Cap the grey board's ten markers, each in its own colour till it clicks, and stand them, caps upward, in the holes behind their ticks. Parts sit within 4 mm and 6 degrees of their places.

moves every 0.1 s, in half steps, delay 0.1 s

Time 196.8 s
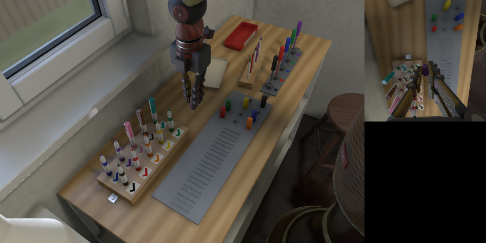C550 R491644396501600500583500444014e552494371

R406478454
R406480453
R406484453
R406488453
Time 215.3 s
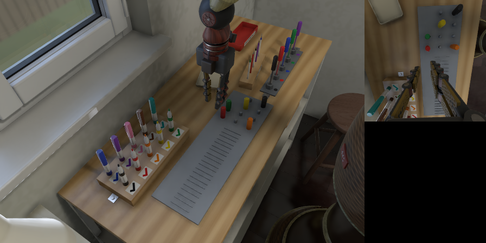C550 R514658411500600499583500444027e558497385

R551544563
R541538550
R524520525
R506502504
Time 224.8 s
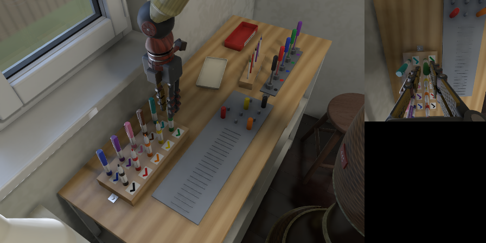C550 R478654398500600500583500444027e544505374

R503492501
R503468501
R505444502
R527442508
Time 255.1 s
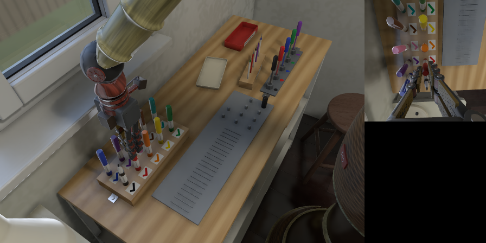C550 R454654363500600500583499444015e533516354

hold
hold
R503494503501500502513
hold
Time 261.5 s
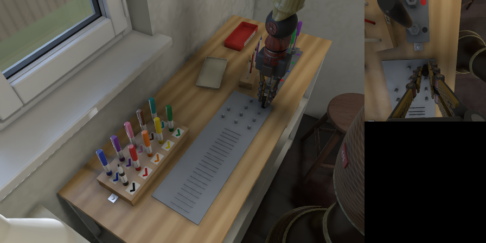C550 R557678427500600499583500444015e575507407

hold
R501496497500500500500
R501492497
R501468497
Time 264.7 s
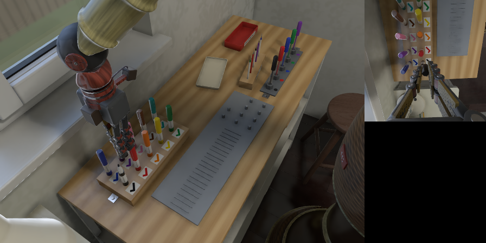C550 R451640354501600501583500444015e536508348

hold
hold
hold
hold
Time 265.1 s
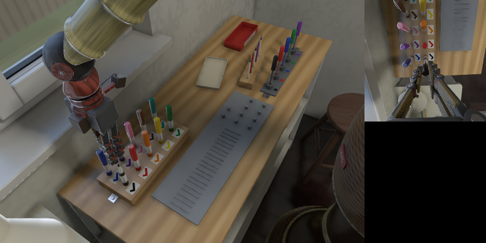C550 R447641351500600500583500444015e534511346

hold
R502498504
hold
R502496504
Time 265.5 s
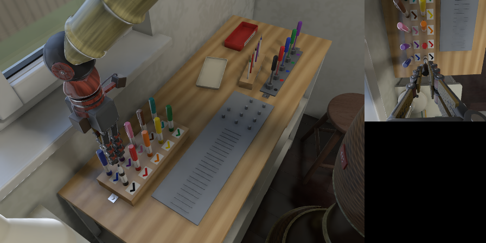C550 R446641351500600500583500444015e534511347

R503496503
hold
hold
R504520500
R505544502
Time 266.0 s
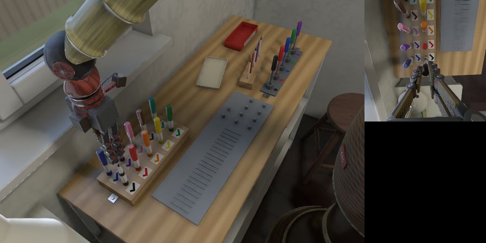C550 R447641352500600500583500444015e534511347

R505554502
R503544501
R504534500
R504520500
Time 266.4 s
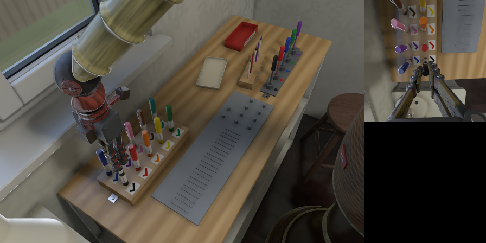C550 R447652352500600500583500444015e531518347

R503510503
R505508502
R504500500
R503494501
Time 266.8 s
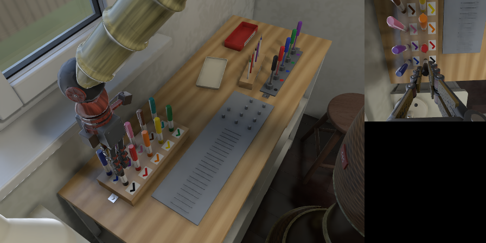C550 R447654352500600500583500444015e530520347

R503492501
hold
hold
hold
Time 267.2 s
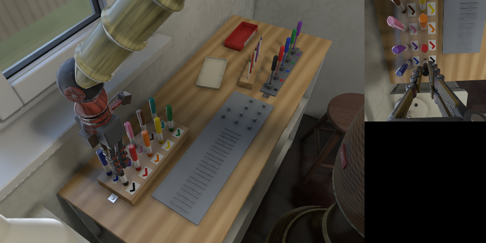C550 R447654352500600500583500444015e530519347

hold
hold
R503496503
R505494502
hold
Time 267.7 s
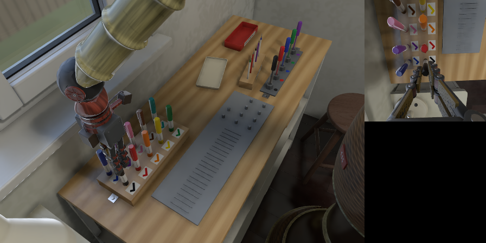C550 R447654352500600500583500444015e530519347

hold
hold
R503498501500500500513
hold
hold
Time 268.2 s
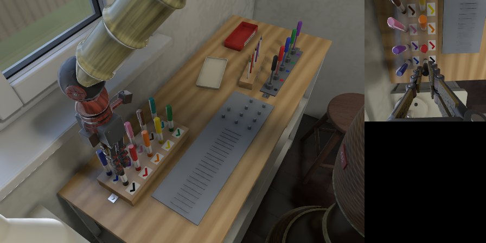C550 R447654352499600500583501444015e531519347

hold
hold
hold
R503490501
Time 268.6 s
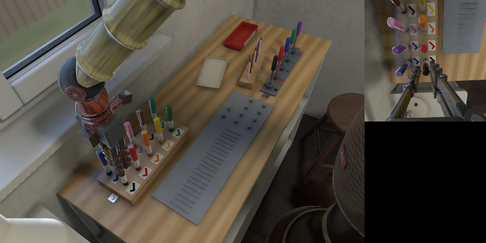C550 R447654352500600500583500444028e531519347

R503466501
R504438500500500500540
R515418494500500500540
R527414486499500498540
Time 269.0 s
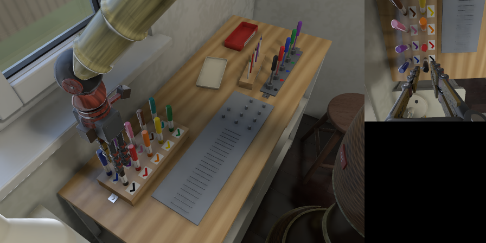C550 R447645351500600500583501444028e534511346

R540416476500500500540
R549424468500500500540
R555436465499500498540
R554450468499500498540
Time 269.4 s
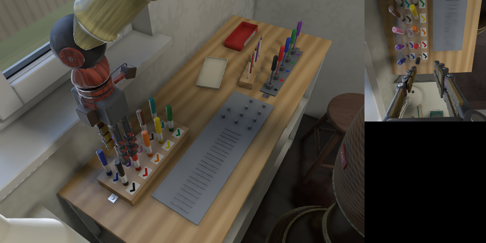C550 R456629345499600500583501444054e544496343

R545466472499500498540
R533480479499500498534
R518490492
hold
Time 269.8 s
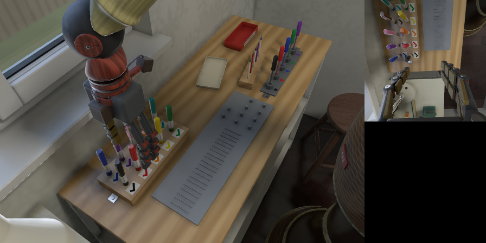C550 R464623340499600500583501444085e549490341

hold
hold
hold
hold
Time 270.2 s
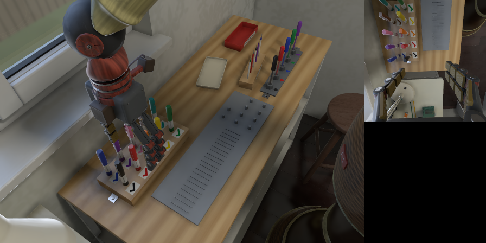C550 R465623340500600500583500444102e550490341

hold
hold
hold
hold
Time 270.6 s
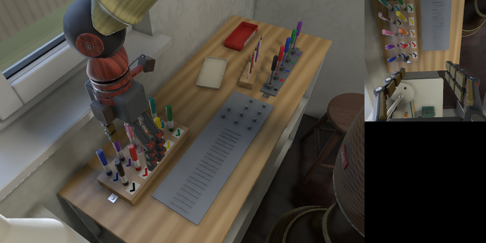C550 R465622340500600500583500444102e550490341

hold
hold
hold
hold
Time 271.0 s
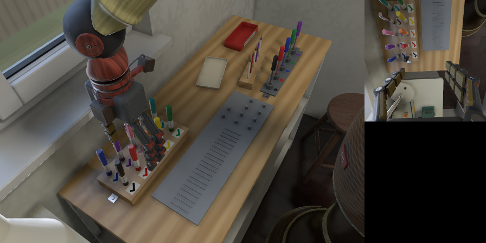C550 R465622340500600500583500444102e550490341

done
